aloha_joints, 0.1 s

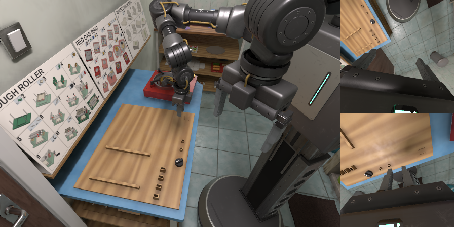R joints 92 45 -115 136 -72 -15 39, 353 -287 159, 0 0 -100, -64 -77 0, 25. L joints 146 18 -114 120 -58 44 -148, 395 122 487, 0 0 -100, -31 95 0, 110. Torso joints 854. Base. Camera 621 331 779, -24 -69 -69, -94 33 0
[2.554, 0.315, -1.984, 2.098, -1.007, 0.766, -2.588, 1.00, 1.613, 0.782, -2.008, 2.382, -1.264, -0.269, 0.678, 0.23, 0.854, 0.000, 0.000, 0.000]

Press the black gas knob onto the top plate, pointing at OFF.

[2.564, 0.318, -1.984, 2.090, -1.012, 0.780, -2.598, 1.00, 1.655, 0.589, -2.029, 2.319, -1.220, -0.221, 0.505, 0.23, 0.849, 0.000, 0.000, 0.000]
